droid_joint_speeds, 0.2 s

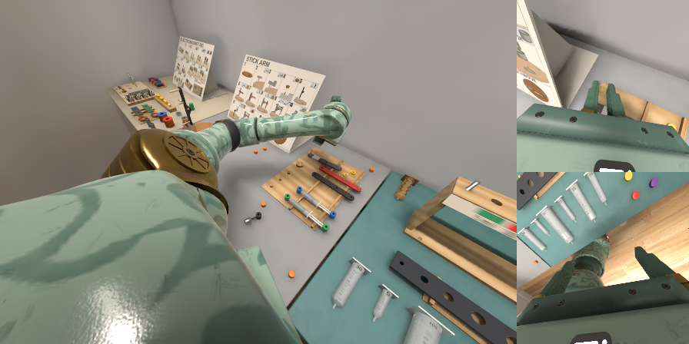R joints 126 58 -75 134 -106 132 -146, 347 -222 256, 0 0 -100, 0 -100 0, 110. L joints 54 57 -36 105 60 -115 -86, 595 478 87, 47 55 -69, 57 -79 -23, 15. Torso joints 205. Base. Head 66 46. Camera 160 74 458, 28 64 -72, 91 -41 0

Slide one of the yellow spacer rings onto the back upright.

[0.00, 0.00, 0.00, 0.00, 0.00, 0.00, 0.00, 0.00, -0.41, 0.59, -0.30, 0.90, -0.63, -0.15, -0.17, 0.91, 0.000, 0.000, 0.000, 0.00, 0.00, 0.00]
